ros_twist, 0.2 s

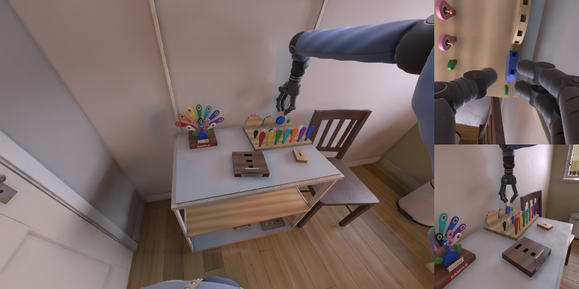R 1013 -276 901, 3 2 -100, 92 40 3, 23, tips 0 -24 177, 15 22 179, -15 21 179. Base. Camera 142 8 1335, 74 12 -66, 15 -99 0

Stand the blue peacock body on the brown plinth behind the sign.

twist: {linear: {x: 0.042, y: -0.019, z: -0.062}, angular: {x: 0.00, y: -0.01, z: -0.27}}
gripper: {position: 0.023}
thumb: {thumb_x: 0.000, thumb_y: 0.000, thumb_z: 0.000}
index: {index_x: 0.000, index_y: 0.000, index_z: 0.000}
middle: {middle_x: 0.000, middle_y: 0.000, middle_z: 0.000}
cmd_vel: {linear: {x: 0.000, y: 0.000}, angular: {z: 0.00}}
